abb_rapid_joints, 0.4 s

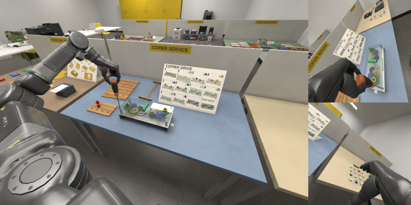R joints -30 63 45 131 58 -53 22, 405 -411 223, 42 2 -91, 91 5 42, 96, tips 15 -12 123, 21 106 124, 4 106 125, -13 107 122, -28 104 102. L joints 85 91 -61 80 113 -86 -45, 380 556 289, 0 1 -100, -79 61 1, 12, tips 16 -26 124, 16 -61 125, 7 -45 62, -11 -43 56, -22 -42 51. Torso joints 290. Base. Head 37 38. Camera 80 53 590, 60 47 -64, 60 -80 -2
T_ROB_R: MoveAbsJ [-29.8,62.9,45.4,131.2,57.7,-53.3,21.9], vmax, fine, tool0;
T_ROB_R: g_MoveTo 96.0;
T_ROB_R: Set_thumb [15.0,-12.1,123.1];
T_ROB_R: Set_index [21.1,105.7,124.2];
T_ROB_R: Set_middle [4.0,106.3,125.3];
T_ROB_R: Set_ring [-12.5,106.7,121.6];
T_ROB_R: Set_little [-28.2,104.4,102.2];
T_ROB_L: MoveAbsJ [85.1,90.9,-61.1,79.6,112.9,-85.9,-45.4], vmax, fine, tool0;
T_ROB_L: g_MoveTo 12.3;
T_ROB_L: Set_thumb [15.6,-25.5,123.7];
T_ROB_L: Set_index [16.3,-60.7,124.6];
T_ROB_L: Set_middle [6.8,-45.0,62.4];
T_ROB_L: Set_ring [-10.6,-43.0,55.7];
T_ROB_L: Set_little [-22.4,-42.2,50.8];
Set_torso [289.8];
Set_base [0.0,0.0,0.0];
Set_head [37.0,37.9];

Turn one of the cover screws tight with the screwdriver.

T_ROB_R: MoveAbsJ [-29.9,62.8,45.4,131.2,57.8,-53.3,21.9], vmax, fine, tool0;
T_ROB_R: Set_thumb [14.9,-12.0,123.1];
T_ROB_R: Set_ring [-12.6,106.7,121.6];
T_ROB_L: MoveAbsJ [84.0,94.4,-60.8,85.9,108.3,-79.1,-30.8], vmax, fine, tool0;
T_ROB_L: g_MoveTo 0.0;
T_ROB_L: Set_thumb [16.4,-34.6,121.6];
T_ROB_L: Set_index [16.6,-53.5,122.5];
T_ROB_L: Set_middle [6.8,-45.0,62.3];
T_ROB_L: Set_ring [-10.8,-43.1,55.4];
T_ROB_L: Set_little [-22.0,-42.2,50.9];
Set_base [0.1,0.0,0.0];
